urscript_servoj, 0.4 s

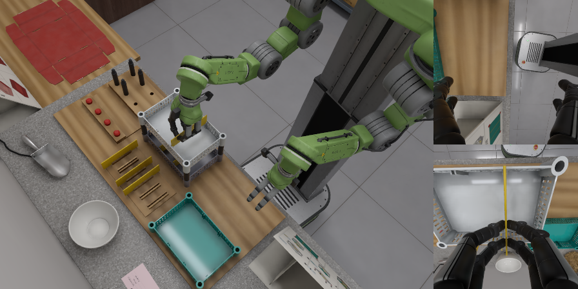R joints -5 -14 80 57 121 148 29, 528 -152 207, 18 4 -98, -12 99 1, 0, tips 18 -5 146, 18 7 146, -18 7 146, -18 -5 146. L joints -10 -52 89 76 62 -146 77, 370 128 132, 1 -7 -100, -99 -12 0, 126, tips 18 91 134, 18 -92 135, -18 -91 135, -18 92 135. Torso joints 838. Base. Camera 822 337 1184, -32 -36 -88, -82 57 6
servoj([-0.0921, -0.2452, 1.4012, 0.9978, 2.1125, 2.5811, 0.5019]) # right
rq_move(255) # right
set_thumb([0.018, -0.005, 0.146]) # right
set_index([0.018, 0.007, 0.146]) # right
set_middle([-0.018, 0.007, 0.146]) # right
set_ring([-0.018, -0.005, 0.146]) # right
servoj([-0.1802, -0.9148, 1.5563, 1.3270, 1.0867, -2.5418, 1.3419]) # left
rq_move(0) # left
set_thumb([0.018, 0.091, 0.134]) # left
set_index([0.018, -0.092, 0.135]) # left
set_middle([-0.018, -0.091, 0.135]) # left
set_ring([-0.018, 0.092, 0.135]) # left
set_torso([0.838])
set_base([0.000, 0.000, 0.0000])

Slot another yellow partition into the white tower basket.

servoj([-0.0927, -0.2500, 1.3098, 1.0628, 2.1665, 2.5124, 0.5557]) # right
rq_move(254) # right
set_thumb([0.019, 0.022, 0.128]) # right
set_index([0.018, -0.031, 0.117]) # right
set_middle([-0.018, -0.034, 0.115]) # right
set_ring([-0.018, 0.035, 0.115]) # right
set_thumb([0.018, 0.092, 0.134]) # left
set_base([0.000, 0.000, 0.0001])
